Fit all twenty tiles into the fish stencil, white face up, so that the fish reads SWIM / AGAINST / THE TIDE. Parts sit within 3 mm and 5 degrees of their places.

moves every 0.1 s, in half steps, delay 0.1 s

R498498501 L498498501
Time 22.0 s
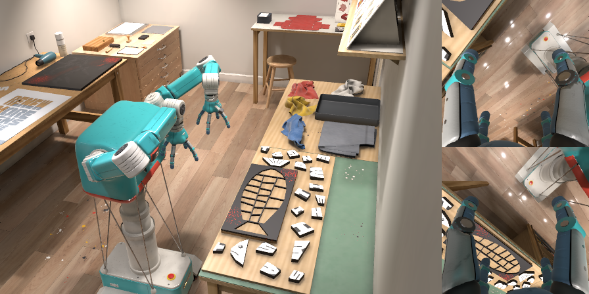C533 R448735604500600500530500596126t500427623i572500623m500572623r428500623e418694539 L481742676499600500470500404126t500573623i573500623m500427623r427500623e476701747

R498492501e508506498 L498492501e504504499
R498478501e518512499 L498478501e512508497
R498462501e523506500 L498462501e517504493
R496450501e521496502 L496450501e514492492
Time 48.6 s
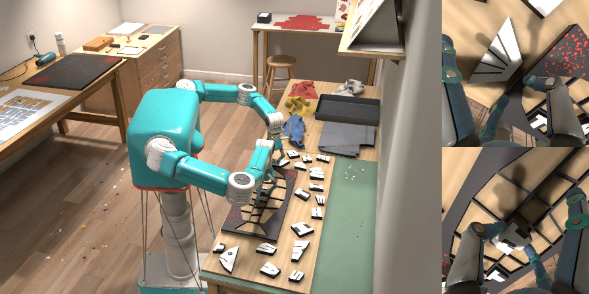C533 R534786609500600500407500536040t500474624i587500615m500528623r409500613e507731542 L549790668500600500591500459034t500524623i596500608m500477623r404500608e521734734

R496500502 L500502502
hold
R498496500500500500500
hold
R498498498 L498500500
R498502496 L498510500
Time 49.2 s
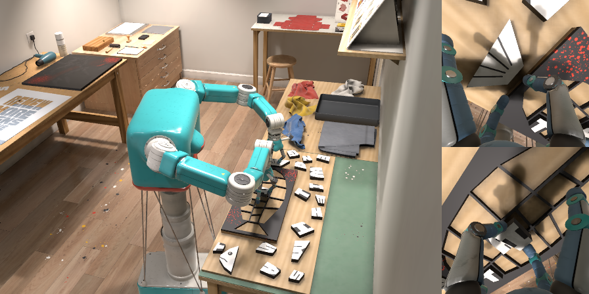C533 R533786610500600500405500532040t500474624i587500615m500528623r409500613e507731542 L550791669500600500591500459034t500524623i596500608m500477623r404500608e521735735

R498506494502502498500 L498522500
R498510496 L500524500
R498512500 L500520500
R498512500 L498512500
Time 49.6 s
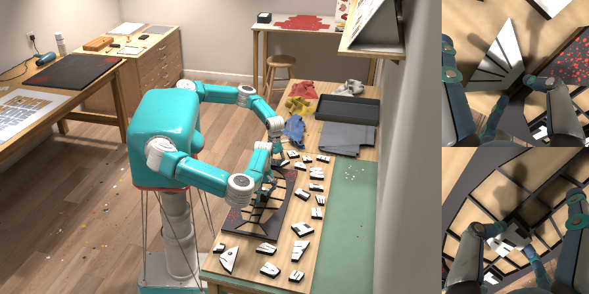C533 R533788609501600501406501533040t500474624i587500615m500528623r409500613e506732541 L550795669500600500591500459034t500524623i596500608m500477623r404500608e521737734

R498510500 L498508500
R498508500 L500502502
R498506500 L500498506
R498504500 L503498512
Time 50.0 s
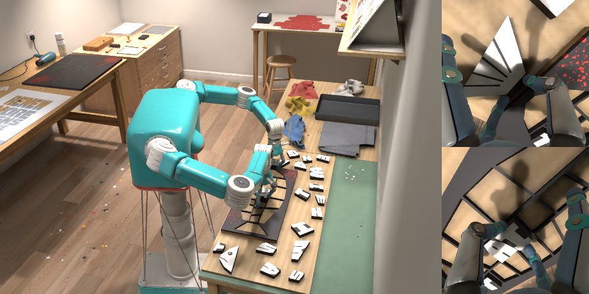C533 R533791609501600501406500533040t500474624i587500615m500528623r409500613e506734542 L550797669500600500591500459034t500524623i596500608m500477623r404500608e520738734

R498502500 L503498514
L505496512
L503496510
hold
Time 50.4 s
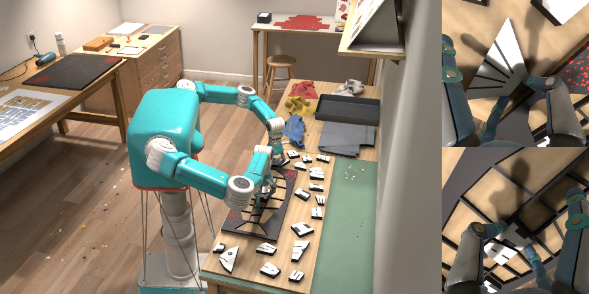C533 R533792609501600501406500533040t500474624i587500615m500528623r409500613e506735542 L551797672500600500591500459034t500524623i596500608m500477623r404500608e520738736

Lm500499500
L498498498
L498498496
hold
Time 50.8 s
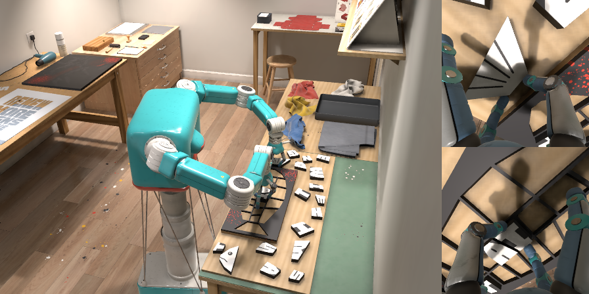C533 R533792609501600501406500533040t500474624i587500615m500528623r409500613e506735542 L551797672500600500591500459035t500524623i596500608m500476623r404500608e520738737

hold
hold
Rt500502499m500496499 L498474500t500508499m500492500
Rt500499500m500499500 L498454500500498500500t500515499m500485500
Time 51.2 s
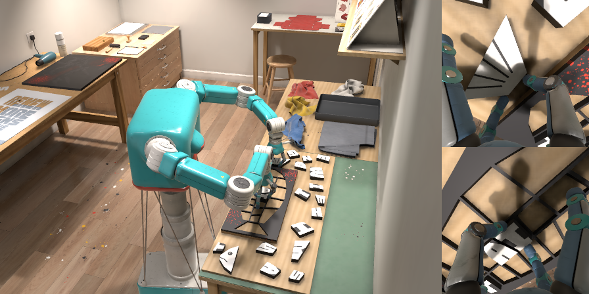C533 R533792609501600501406500533040t500474624i587500615m500528623r409500613e506735542 L551796672500600500591500459037t500525623i596500608m500475623r404500608e520737736

Rt500498500m500502500 L498448500500492498500t500513500
R498494500t500498500m500503500 L498454502500484498500
R500478500t500497500m500504500 L500472506500468500500
R498458498t500496500 L503488508500454502500t500501500
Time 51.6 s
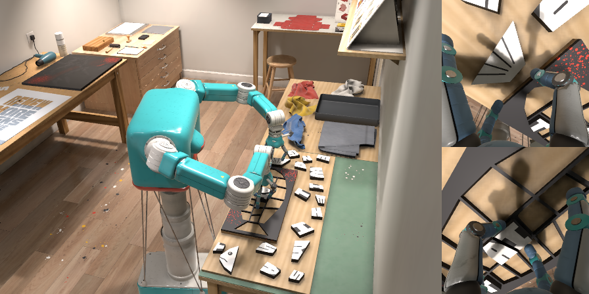C533 R533791609501600501406500533044t500472624i587500615m500530623r409500613e506734542 L551788672500600500595500467063t500538623i596500608m500462623r404500608e521733737

R489452485500510500500i505500497m500501500r497500498 L503498510500446500500
R477458466500526500500r496500497 L501498510500440500500
R459474437500544500500i505500496 L501498510500436500500
R445490412500560500500i505500496r497500497 L503496510500434500500
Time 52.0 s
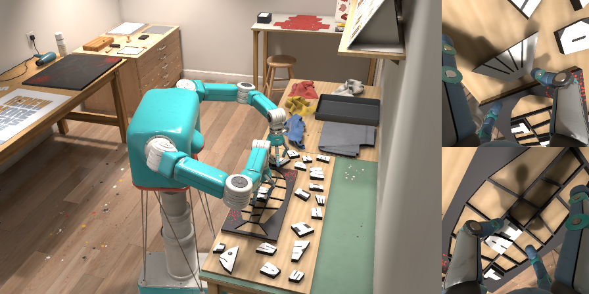C533 R529783602501600501413501550050t500468624i591500612m500532624r406500611e502730533 L552787674500600500599500515064t500539623i596500608m500461623r404500608e520734739

R440496402500568502500r498500498 L503496510500436500500
R440496402498568502500r498500498 L503498510500436500500
R441498404498568502500i502500499 L503498512500436500500
R439498404500568502500 L503498510500436500500
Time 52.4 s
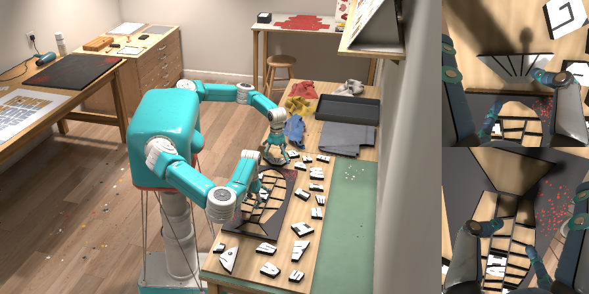C533 R516782580501600500448501586050t500468624i596500609m500532624r404500609e485727514 L553787677500600500580500559064t500539623i596500608m500461623r404500608e519735740

R439498404500568502500 L503496510500436500500
R440496402500568500500e391450440 L503498510500438498500
R440496402500568500500e386438448 L503502510500442498500
R441496406500566502500e389430466 L501508508500452500500
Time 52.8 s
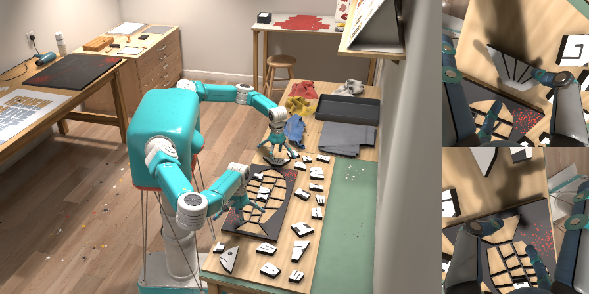C533 R503782559501600500497500600050t500468624i596500609m500532624r404500608e462717501 L554788679500600500546500589064t500539623i596500608m500461623r404500608e518737741

R457498429500550502500e416448482 L500514506500466500500
R473498456500530500500e447466494 L500516504500480500500
R489498481500514500500 L500508502500492500500
L500500500500498500500
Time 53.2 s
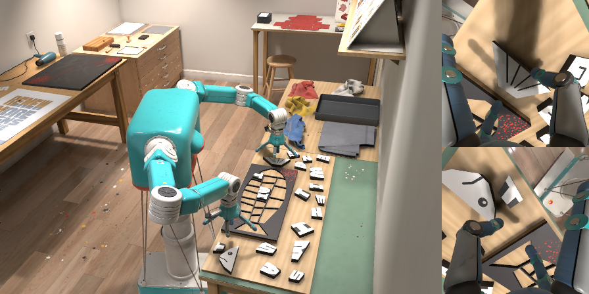C533 R497782549501600501524499597050t500468624i596500609m500532624r404500608e448708498 L555790679500600500529500596064t500539623i596500608m500461623r404500608e518739741

R498498500
hold
L498498500
L498508498500494500500
L500518498500490500500
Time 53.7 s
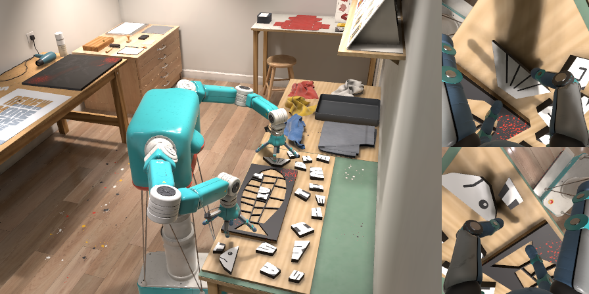C533 R497782549500600500524499597050t500468624i596500609m500532624r404500608e448708498 L555791679500600500529500596064t500539623i596500608m500461623r404500608e518740741

L500524500500492500500
L500524500t500496500m500504500
L498518500t500495500m500505500
L498510500t500495500
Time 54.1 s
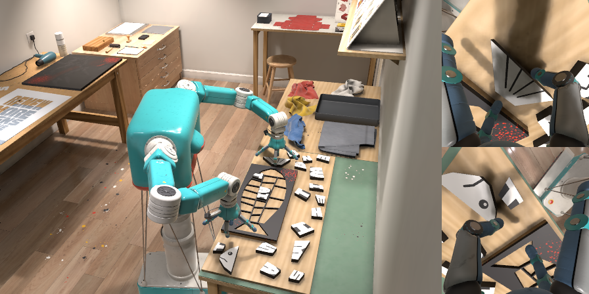C533 R497782549500600500524499597050t500468624i596500609m500532624r404500608e448708498 L555797679500600500524500597061t500537623i596500608m500462623r404500608e517742741

L498504500t500495500m500505500
Lt500496500m500505500
Lt500497499i499500501m500504499r501500501
Lt500497499i497500503m500504499r504500504
Lt500495499i496500504m500506499r505500504
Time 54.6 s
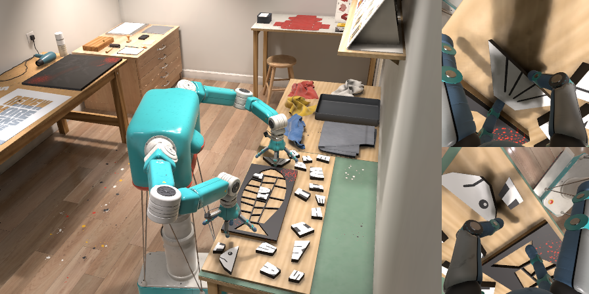C533 R497782549501600500524499597050t500468624i596500609m500532624r404500608e448708498 L555798679500600500524500597054t500533623i596500609m500466623r404500609e517743741

Li495500504r505500504
hold
Lr504500503
R500498500 L500494500i497500502r504500503
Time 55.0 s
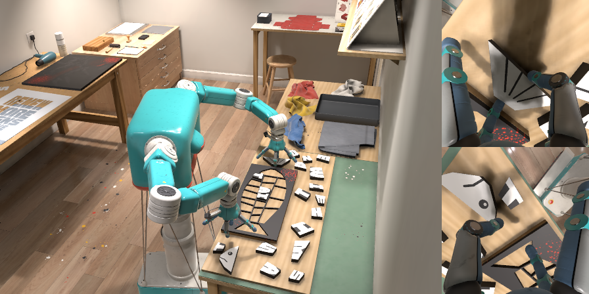C533 R497782549500600500524499597050t500468624i596500609m500532624r404500608e448708498 L555798679500600500524500597053t500533623i590500613m500467623r409500613e517743741

R510498505 L500476500i496500503r504500503
R525498512 L498454500
R544498523 L496446500
R554498528 L494448502
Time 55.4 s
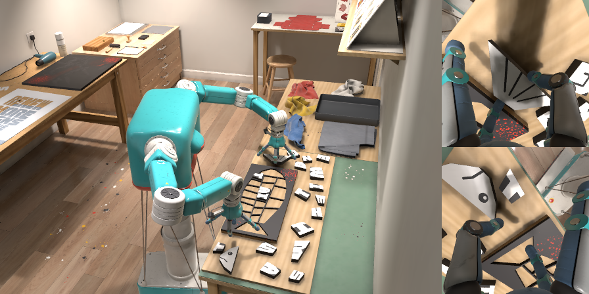C533 R502783551500600501524499597050t500468624i596500609m500532624r404500608e454713499 L555790679500600500524500597053t500532623i587500616m500466623r413500616e518739741

R546498525 L494460504
R527498516498500500500 L494472504
R511496507 L494484502
R502496502
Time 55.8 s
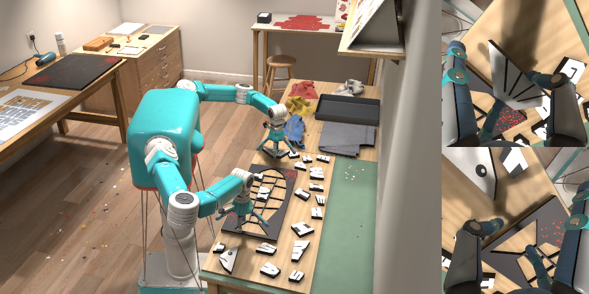C533 R509782555500600500524500597050t500468624i596500609m500532624r404500608e462717501 L554785680500600500524500597053t500532623i587500616m500466623r413500616e518736742

hold
hold
B501500497
L498496500 B504500488
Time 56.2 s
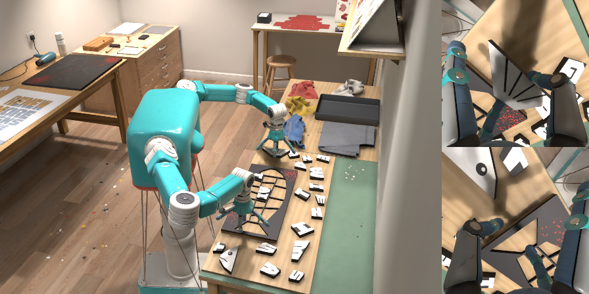C533 R509782555500600500524500597050t500468624i596500609m500532624r404500608e462718501 L554785680500600500524500597053t500532623i587500616m500466623r413500616e518736742

B508500474
R498498498 L500496498 B512499460
L500498496 B516498450
R500500498 B519496442
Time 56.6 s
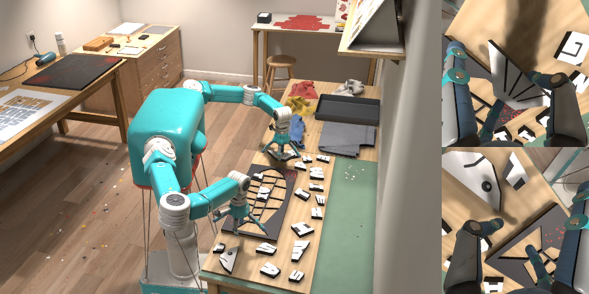C533 R503782547500600500535500594050t500468624i596500609m500532624r404500608e451717499 L562784666500600500535500594053t500532623i587500616m500466623r413500616e534736732

L502498498 B522494438
B524492439
B525489446
B525487447
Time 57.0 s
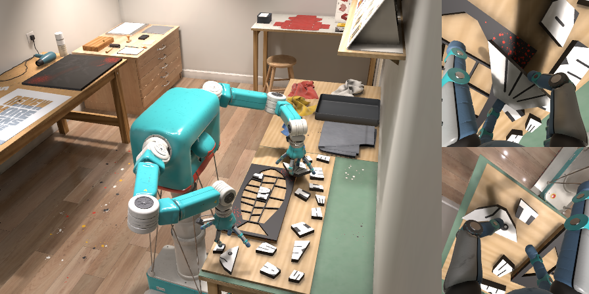C533 R491783534500600500553500585050t500468624i596500609m500532624r404500608e432717498 L573784639500600500554500584053t500532623i587500616m500466623r413500616e555736713

B523486451
B521483456
B519481464
B517479474
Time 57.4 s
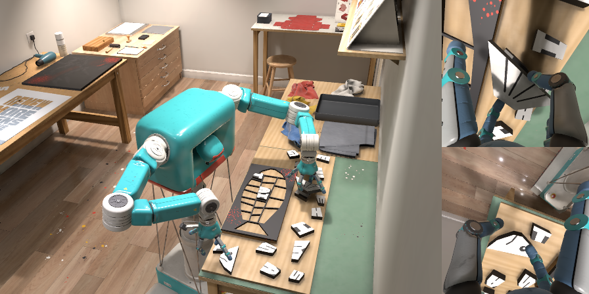C533 R476783524500600500571500571050t500468624i596500609m500532624r404500608e408717503 L579784607500600500571500570053t500532623i586500616m500466623r413500616e581736679

L498498501 B514478486
R500496500 B510476498
L499496506 B507476506
L497494505
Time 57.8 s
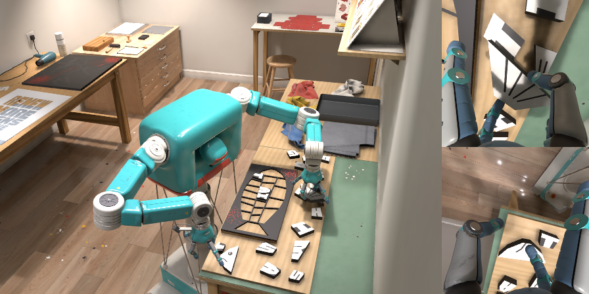C533 R473783521500600500574500567050t500468624i596500609m500532624r404500608e404717504 L581785599500600500575500567053t500532623i586500616m500466623r413500616e586736671

hold
hold
hold
hold
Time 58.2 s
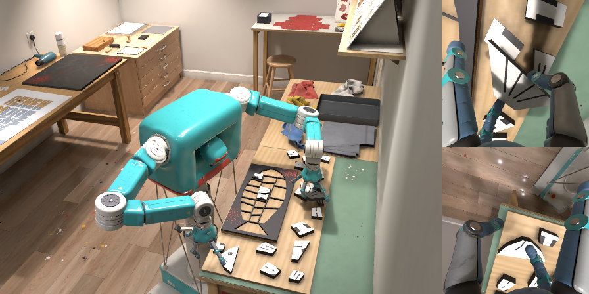C533 R475782521500600500573500568050t500468624i596500609m500532624r404500608e406717503 L581784601500600500574500567053t500532623i586500616m500466623r413500616e586736673

hold
R501498504500498500500t500501499 L488498494500514500500 B500500500
R503498508500494500500 L472498487500530500500
R501498514500490500500 L449494477500552500500
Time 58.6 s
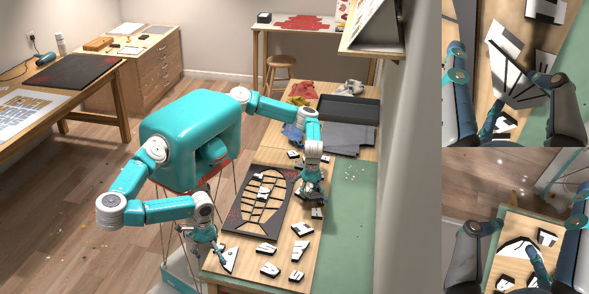C533 R474783522500600500573500568049t500469623i596500609m500532624r404500608e405718503 L579785600499600500579500562053t500532623i586500616m500466623r413500616e585736673

R511500517500484500500 L443498466500570500500
R519502524500478500500 L438500460500580500500
R519502531500474500500 L433498463500580500500
R517502535500472500500 L429496464500580500500
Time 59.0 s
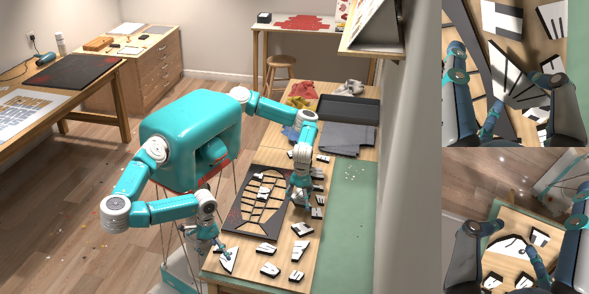C533 R478783527500600500561500579049t500469623i596500609m500532624r404500608e411721502 L565785592500600500600500507053t500532623i586500616m500466623r413500616e583736661

R519502534500472500500 L430498463500580500500
R519502534500472500500 L434500460500580500500
R519502534502472499500 L432498462500580500500
R517502532502472499500 L432498464498580501500
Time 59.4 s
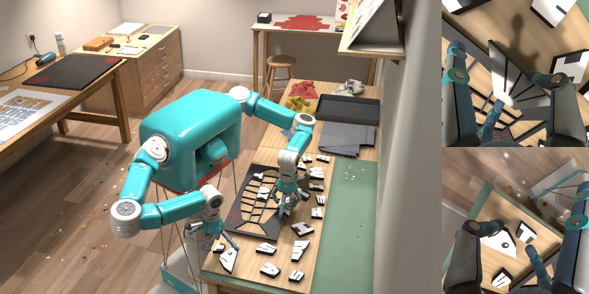C533 R482784533500600500545500589049t500469623i596500609m500532624r404500608e417724501 L552785584500600501590500456053t500532623i586500616m500466623r413500616e579735653

R516502531500472500500 L431498463498580501500
R515506526500478500500 L432498462500580500500
R513512520500484500500 L432498462499580498500
R508516514499488498500 L433498463499580498500
